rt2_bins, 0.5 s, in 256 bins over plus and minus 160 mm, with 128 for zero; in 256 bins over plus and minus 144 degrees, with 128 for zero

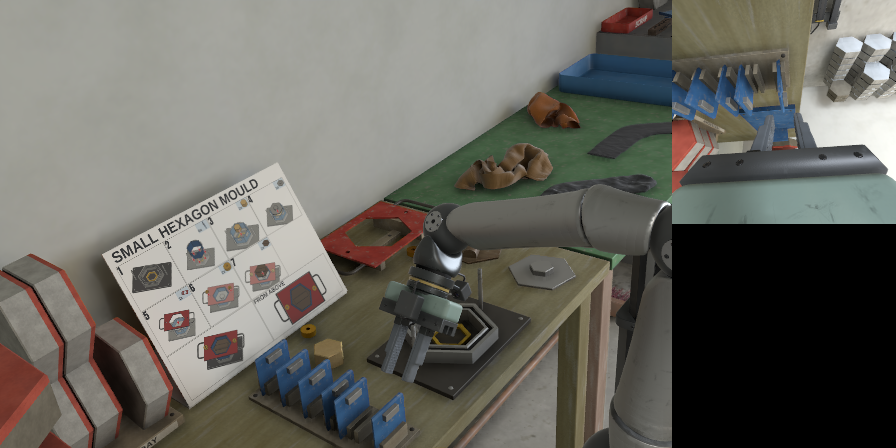R 153 -297 931, 65 0 -76, 1 100 0, 28. Base. Camera 844 287 1660, -63 -62 -46, -65 75 -11

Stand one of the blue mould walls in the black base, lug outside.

0 128 128 120 128 128 128 191 128 128 128
